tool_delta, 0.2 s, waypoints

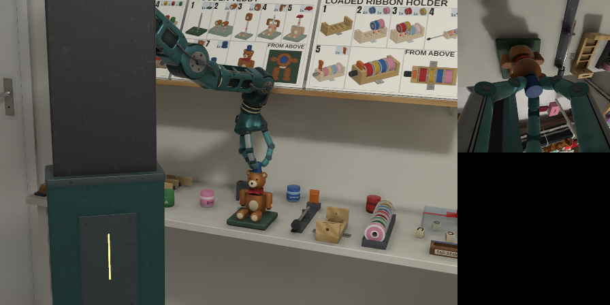R 94 468 1732, 19 96 -22, 63 -30 -72, 22, tips 0 -21 152, 16 9 152, -16 9 152. Base. Camera 641, 1 24 97, 100 -2 0

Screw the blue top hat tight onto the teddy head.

R500500499500494522485t500511496i489491494m511492494 B500500500
